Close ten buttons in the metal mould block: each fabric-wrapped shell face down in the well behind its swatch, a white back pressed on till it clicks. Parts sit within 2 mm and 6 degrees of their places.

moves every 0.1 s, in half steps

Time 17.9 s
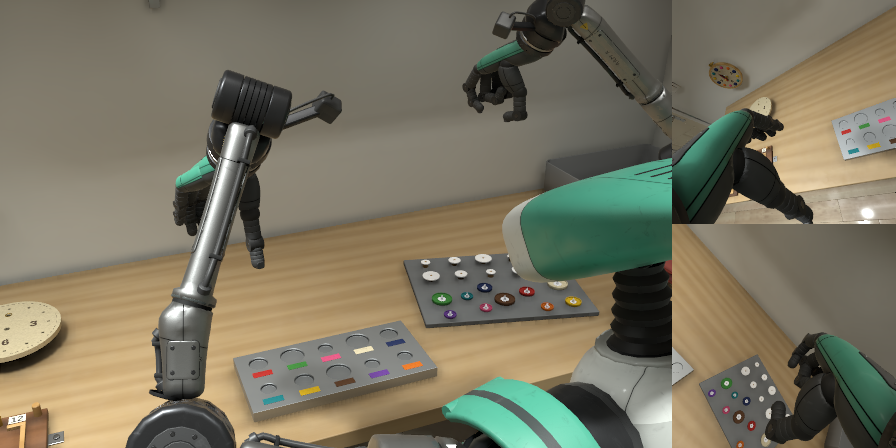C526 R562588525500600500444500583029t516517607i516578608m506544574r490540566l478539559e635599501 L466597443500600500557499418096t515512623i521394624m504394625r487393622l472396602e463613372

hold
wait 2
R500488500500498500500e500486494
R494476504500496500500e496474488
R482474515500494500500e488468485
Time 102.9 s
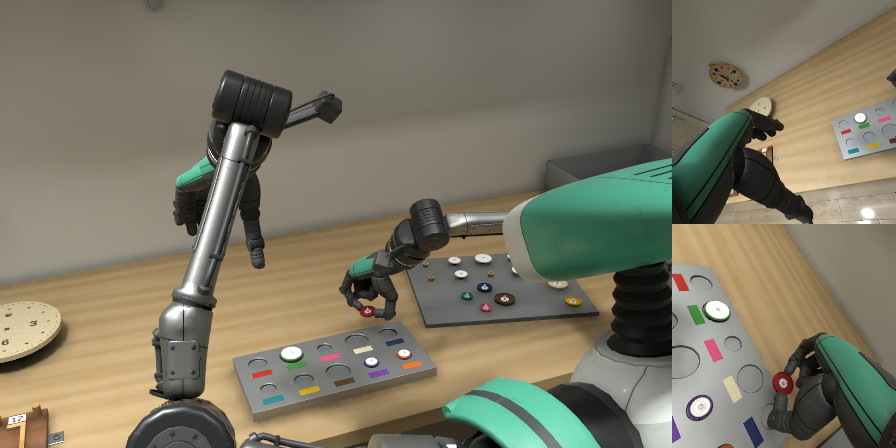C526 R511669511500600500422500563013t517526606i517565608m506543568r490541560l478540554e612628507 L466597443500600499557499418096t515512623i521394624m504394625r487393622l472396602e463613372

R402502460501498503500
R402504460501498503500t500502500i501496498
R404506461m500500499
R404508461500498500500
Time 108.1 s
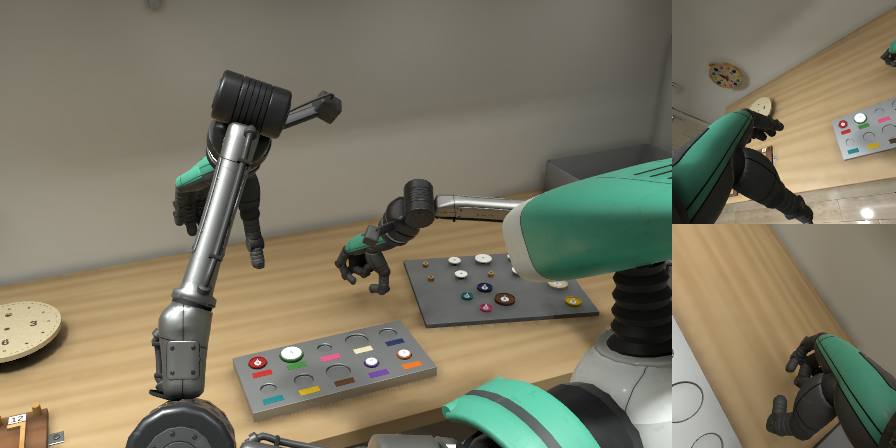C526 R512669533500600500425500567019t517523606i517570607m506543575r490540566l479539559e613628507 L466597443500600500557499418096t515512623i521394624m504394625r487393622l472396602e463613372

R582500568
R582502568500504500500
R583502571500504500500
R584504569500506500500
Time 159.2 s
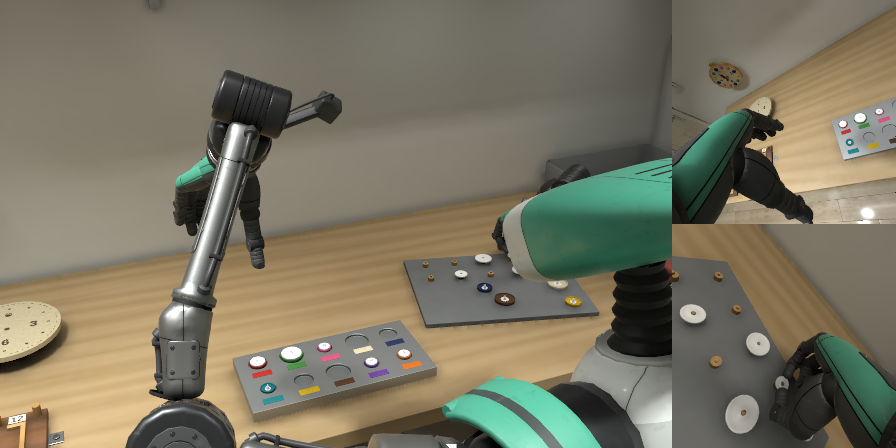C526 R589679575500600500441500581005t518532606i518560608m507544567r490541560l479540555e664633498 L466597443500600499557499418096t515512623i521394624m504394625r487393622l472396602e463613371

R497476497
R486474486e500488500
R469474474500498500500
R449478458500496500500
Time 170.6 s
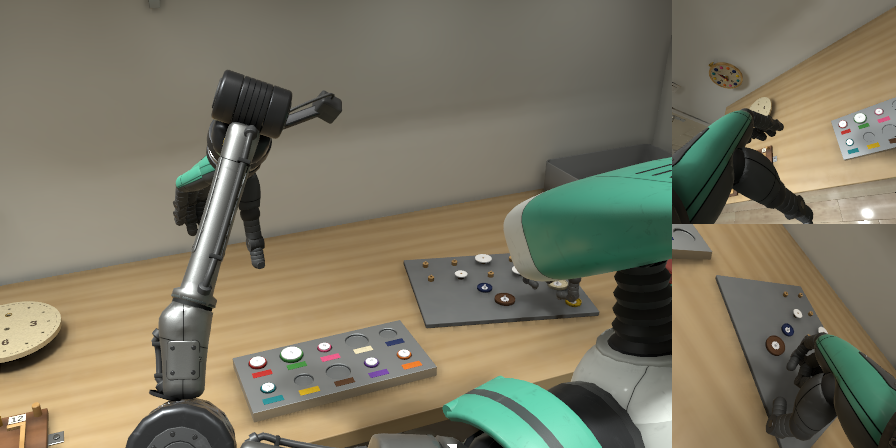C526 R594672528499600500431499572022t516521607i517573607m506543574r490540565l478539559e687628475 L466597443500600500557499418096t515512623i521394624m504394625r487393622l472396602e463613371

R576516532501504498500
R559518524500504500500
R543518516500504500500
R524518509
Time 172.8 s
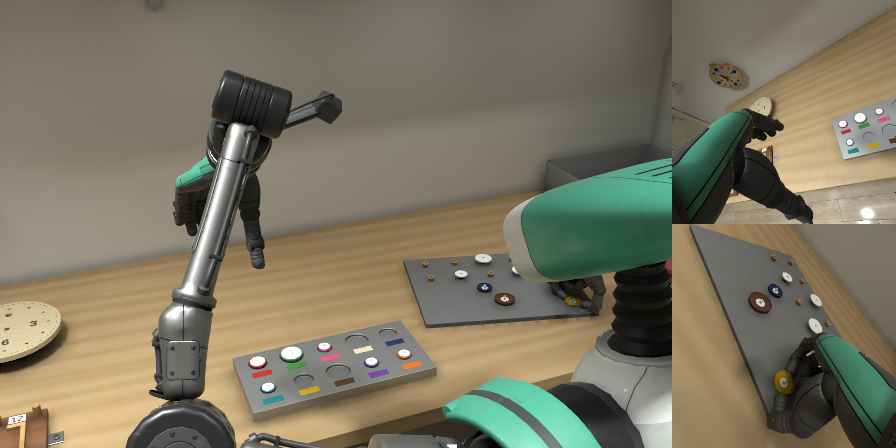C526 R607682533499600500433499574015t517526606i517567608m506543574r490540565l478539559e692628466 L466597443500600500557499418096t515512623i521394624m504394625r487393622l472396602e463613371

Ri500498501
Ri500499500m500500499
Rt500501499i500499499m500500497r500501498l501501498
Rt500503499i500497499r500500497
Rm500500497l501500497
Rt500502500m500500497r500500497l500500498
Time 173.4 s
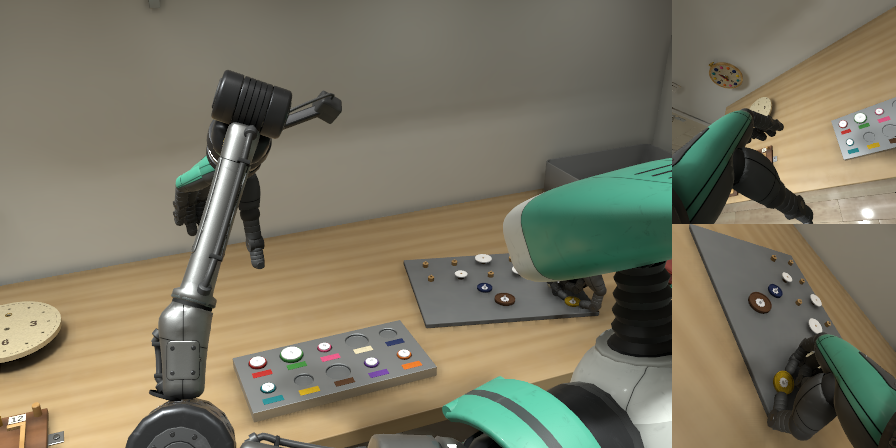C526 R607682533499600500433499574013t517527606i517566607m506544570r490540563l479540556e692628466 L466597443500600500557499418096t515512623i521394624m504394625r487393622l472396602e463613371

hold
R500502500m500500498r500501498l500501498
R500496500
R500488500
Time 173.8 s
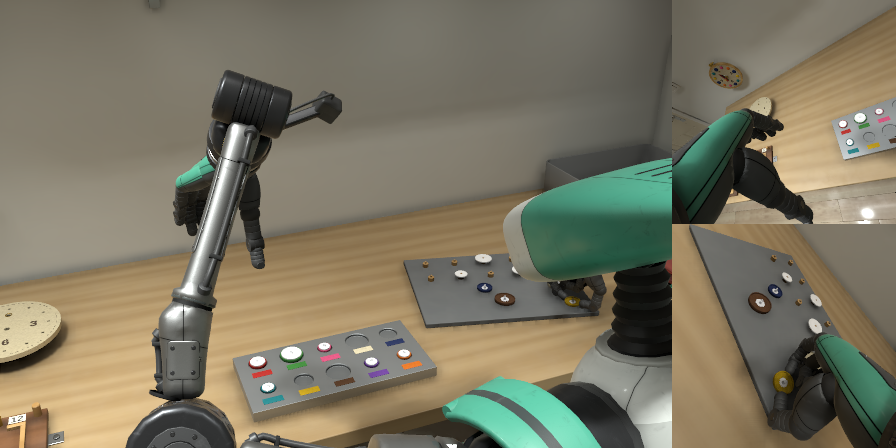C526 R607682533500600500433500574013t517527606i517566607m506544568r490541560l478541554e692628466 L466597443500600500557499418096t515512623i521394624m504394625r487393622l472396602e463613371

R500480500
R499476497
R486472493
R469470486500498500500
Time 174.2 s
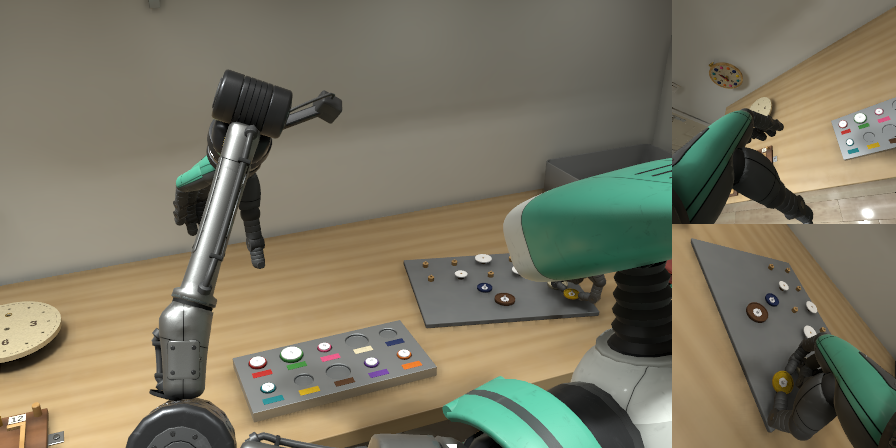C526 R605676532499600500433499574013t517527606i517566607m506544568r490541560l479541554e692627466 L466597443500600500557500418096t515512623i521394624m504394625r487393622l472396602e463613371

R444472478500496500500
R424476470500496500500
R411482463498496499500
R406484459498496499500
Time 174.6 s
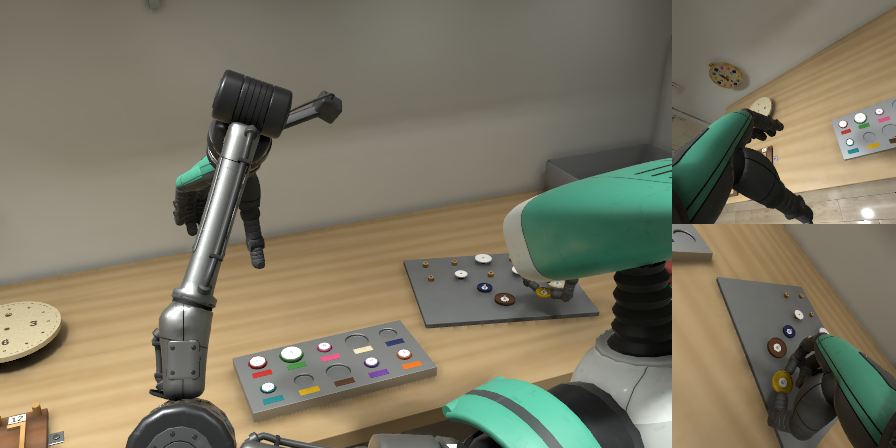C526 R588672525500600500431500572013t517527606i517566607m506544568r490541560l479541554e686628476 L466597443500600500557499418096t515512623i521394624m504394625r487393622l472396602e463613371

R404488459500496500500
R402490460500494500500
R402492460e425500573
R402494460500496500500
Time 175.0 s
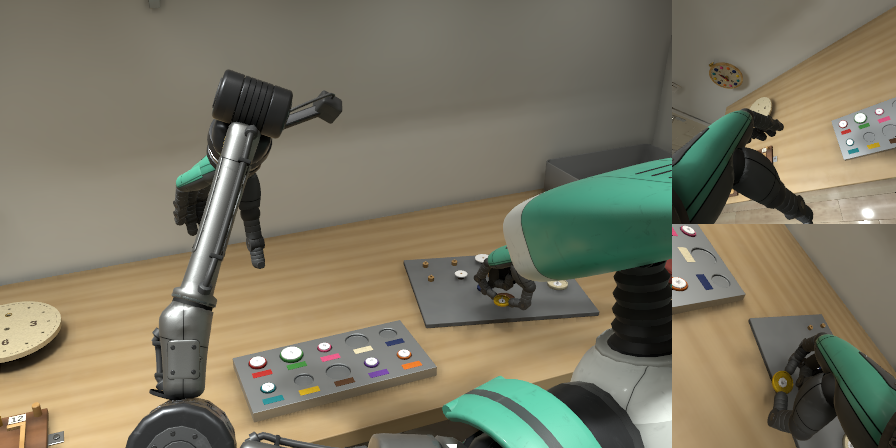C526 R567670516500600500429500570013t517527606i517566607m506544568r490541560l479541554e672630492 L466597443500600499557500418096t515512623i521394624m504394625r487393622l472396602e463613371

R402494460502496501500
R402496458500496500500
R402498458500496500500
R402498458499496502500
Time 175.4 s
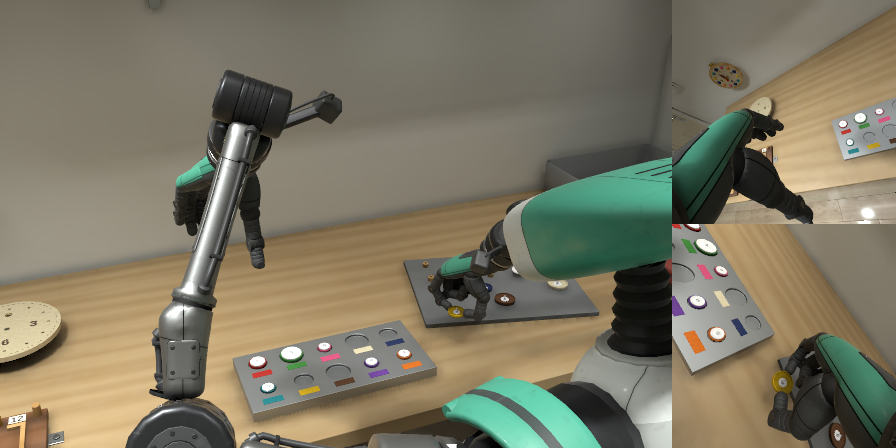C526 R546669507500600500427500568013t517527606i517566607m506544568r490541560l479541554e651630504 L466597443500600499557499418096t515512623i521394624m504394625r487393622l472396602e463613371

R402500458499494502500e398494529
R402500458
R402500460502496501500
R402502458502496501500
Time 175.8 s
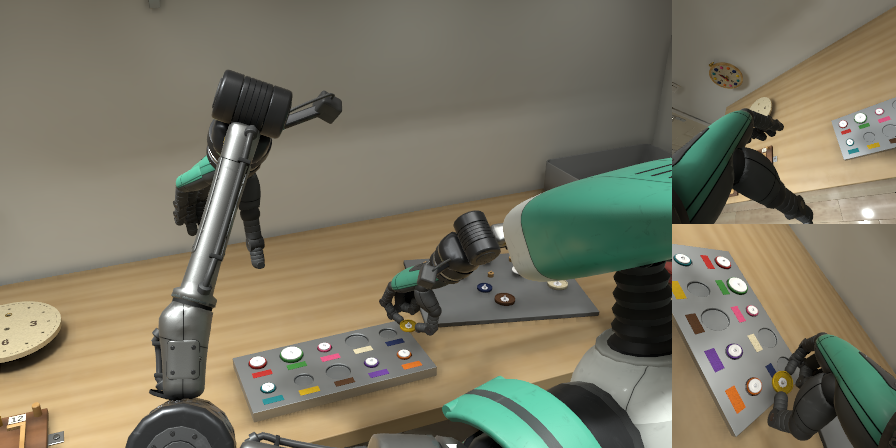C526 R527669499500600500425500566013t517527606i517566607m506544568r490541560l479541554e627629508 L466597443500600499557499418096t515512623i521394624m504394625r487393622l472396602e463613371

R404502459500496500500
R404504461499496502500
R402506460501496503500
R404508459501494503500
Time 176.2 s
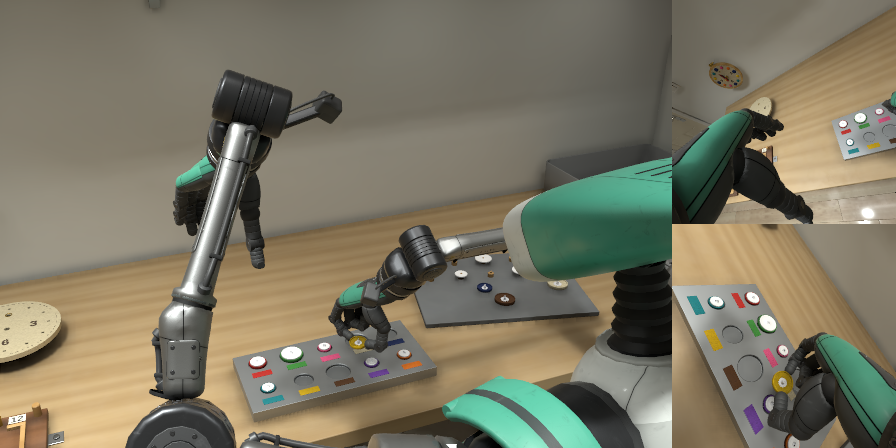C526 R503670489500600500422500563013t517527606i517566607m506544568r490541560l479541554e605629505 L466597443500600499557499418096t515512623i521394624m504394625r487393622l472396602e463613371

R409508463
R419512466499496502500t500502499i501497499
R433514473499496502500
R450514480500496500500
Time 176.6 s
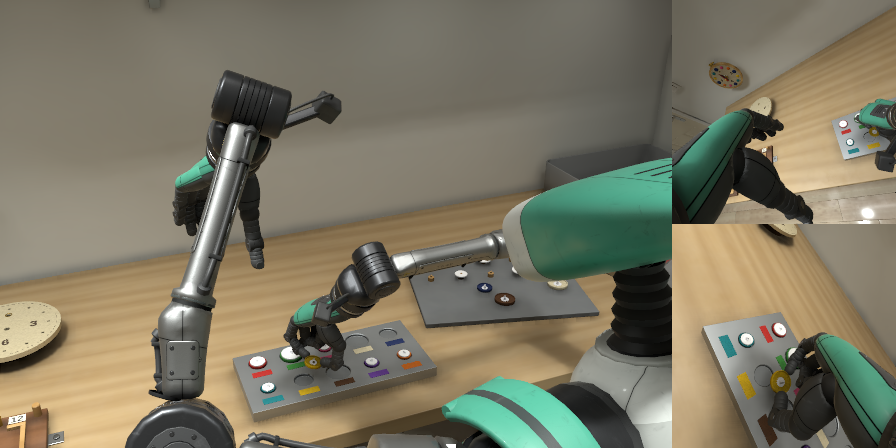C526 R487673482500600500420501561012t517528606i518565607m506544568r490541560l479541554e588629498 L466597443500600499557499418096t515512623i521394624m504394625r487393622l472396602e463613371

R468514488502496501500i500497500m500500499
R483514494
R494508498499498502500
Rm500500501
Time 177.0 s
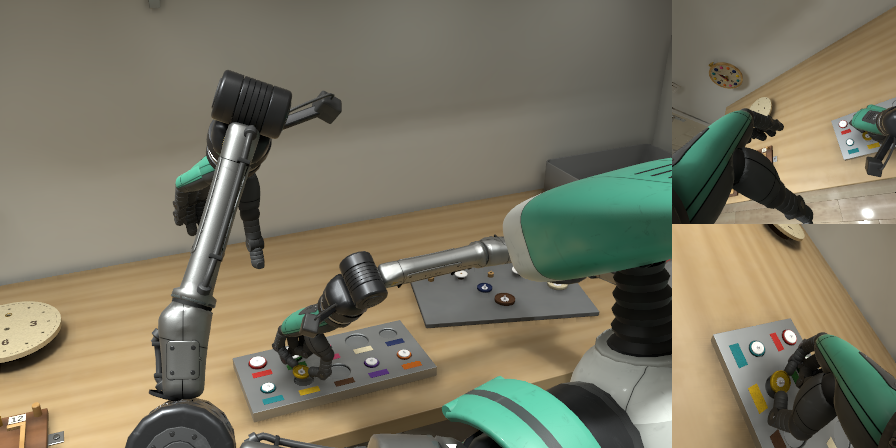C526 R484675481500600500419500559012t517528606i517565608m506544567r490541560l479541554e584630496 L466597443500600500557499418096t515512623i521394624m504394625r487393622l472396602e463613371

hold
hold
R503506503
R506512506
R504514506
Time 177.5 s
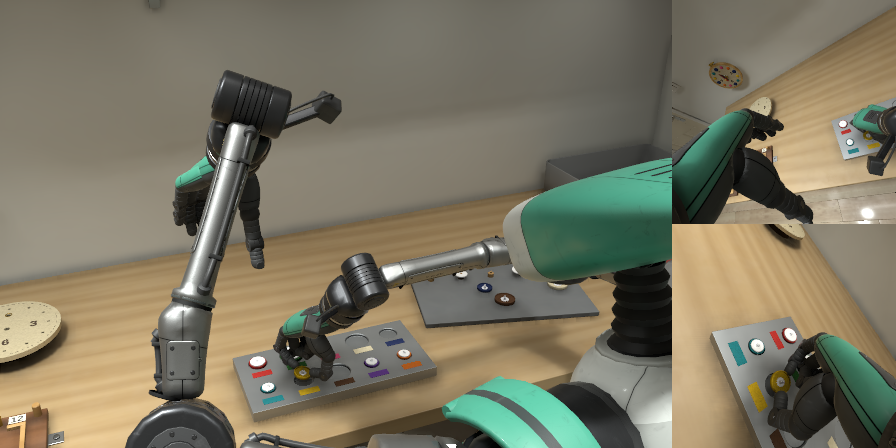C526 R484676481500600500419500559011t517528606i517565608m506544568r490541560l479541554e585631496 L466597443500600500557499418096t515512623i521394624m504394625r487393622l472396602e463613371

R501512503
R500510500
R500506500i500498499
R500504500t500501500i500499500
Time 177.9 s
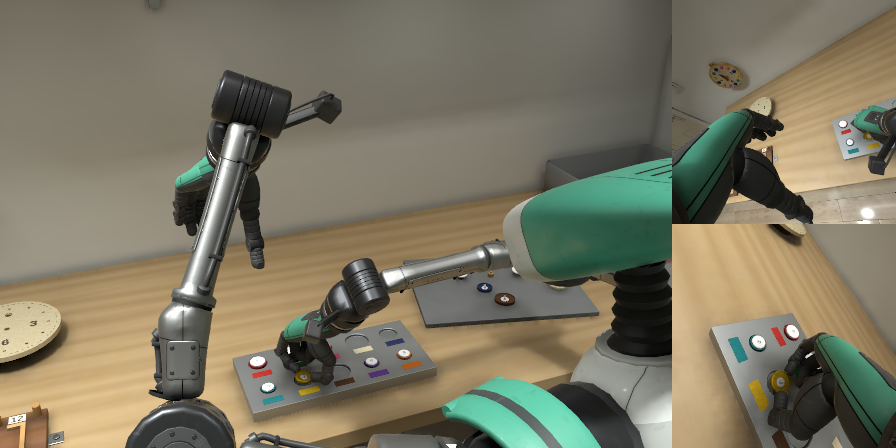C526 R484679482500600500419500559011t517528606i517565608m506544568r490541560l479541554e585632496 L466597443500600500557499418096t515512623i521394624m504394625r487393622l472396602e463613371

Rt500499500i500501500
Rt500498500
Rt500497500i500502500
Rt500497500i500503500
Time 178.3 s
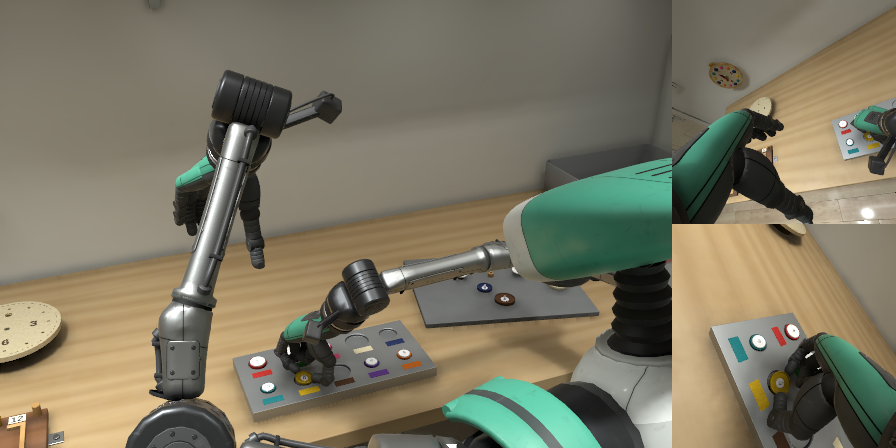C526 R484679482500600500419500559014t517526606i518566608m506544568r490541560l479541554e585632496 L466597443500600500557499418096t515512623i521394624m504394625r487393622l472396602e463613371

Rt499495500i499507500m500500501r500500501l500500501
Ri499509500m500500503r500500502l500499502
Rt499497500i498508500m500500504l501498503
Ri499505500m500500504r500500502l501499503
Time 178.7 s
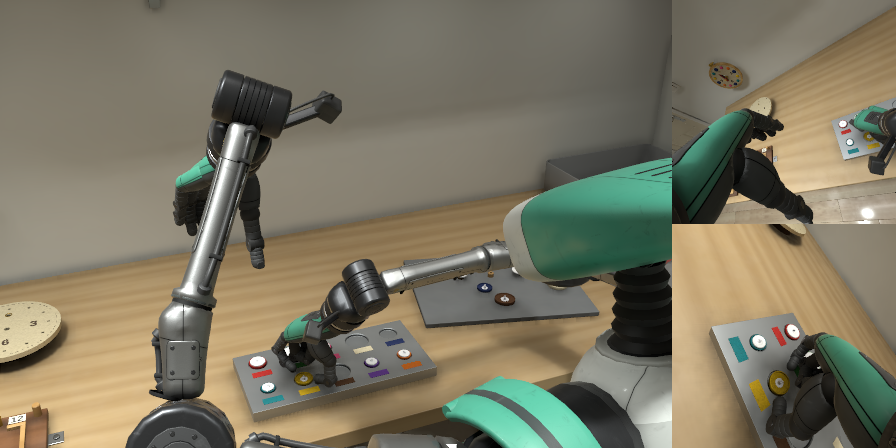C526 R484679482500600500419500559023t516521606i516575607m506543571r490541562l478539556e585632496 L466597443500600500557499418096t515512623i521394624m504394625r487393622l472396602e463613371

Rm500500503r500500502
Rr500500502l500500502
Rr500500502
Ri500499501
Rr500499501
